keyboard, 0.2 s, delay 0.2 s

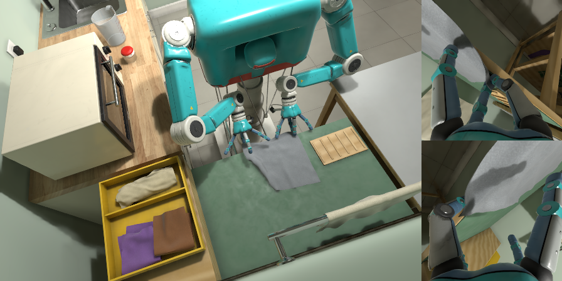R 24 983 469, 22 59 -78, 15 -81 -57, 96, tips 0 -54 123, 96 0 108, 0 56 123, -95 0 110. L 230 1008 548, 15 72 -68, -13 70 70, 0, tips 0 6 126, 75 0 122, 0 -6 128, -76 0 122. Base. Camera 1773, -12 88 46, 99 14 0

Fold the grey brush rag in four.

R> f1 w1 x8 middle 0 -2 0
